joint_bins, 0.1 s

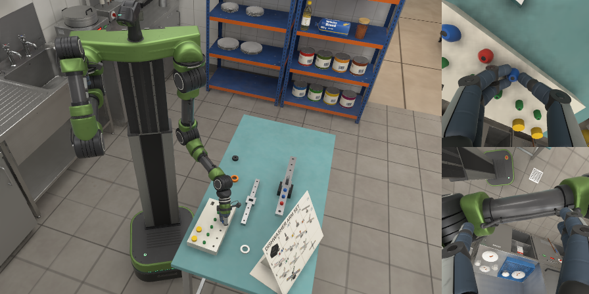R joints -4 81 128 -3 111 2, 253 -202 1658, 0 0 -100, 100 0 0, 126, tips 0 -75 146, 12 74 147, -12 74 147. L joints 25 -13 95 22 -47 146, 414 345 907, 0 0 -100, 100 1 0, 9, tips 0 12 145, 12 -14 147, -12 -13 147. Torso joints 844. Base. Camera 1488 93 2451, -72 15 -68, 17 98 3

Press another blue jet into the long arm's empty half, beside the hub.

128 128 128 128 128 128 255 128 128 128 128 128 128 128 128 128 128 127 131 127 125 129 0 128 128 128 128 128 128 128 128 128 128 128 128 128
